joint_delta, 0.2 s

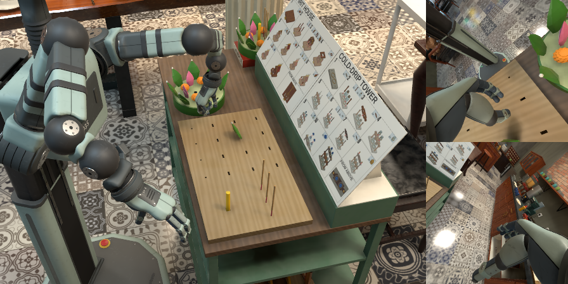R joints 155 -19 -61 119 -61 -15 -7, 443 -331 438, 0 0 -100, 100 0 0, 81, tips 13 -10 103, 18 89 104, 3 90 105, -11 90 102. L joints 102 1 -59 103 -64 -17 -150, 349 423 123, 30 26 -92, 69 61 40, 24, tips 12 -21 104, 20 -58 106, 6 -57 105, -8 -34 55. Torso joints 792. Base. Camera 695 -876 1214, -18 71 -68, 97 24 -2

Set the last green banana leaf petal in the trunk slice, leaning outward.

L494459524433508475513501t500501500i500500500m500500500r500500499 B500500500
